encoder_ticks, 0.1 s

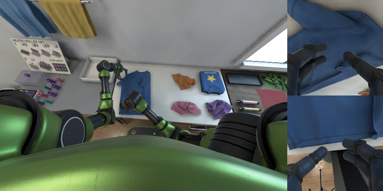R joints -54 -1 117 19 -88 148, 290 114 867, 0 -11 -99, 1 -99 11, 24, tips 0 -21 146, 12 20 147, -12 20 147. L joints 10 13 95 42 -77 145, 593 199 869, 0 -31 -95, 84 -51 17, 26, tips 0 22 146, 12 -21 147, -12 -21 147. Torso joints 617. Base. Head 3 66. Camera 93 4 1600, 41 2 -91, 5 -100 0
1429,2036,3375,2262,1052,3729,24,0,-21,146,12,20,147,-12,20,147,2167,2195,3126,2528,1173,3695,26,0,22,146,12,-21,147,-12,-21,147,617,0,0,2048,2080,2798

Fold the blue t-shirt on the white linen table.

1422,2039,3344,2305,1146,3713,24,0,-21,146,12,20,147,-12,20,147,2176,2195,3137,2476,1136,3638,26,0,22,146,12,-21,147,-12,-21,147,617,0,0,2048,2080,2798
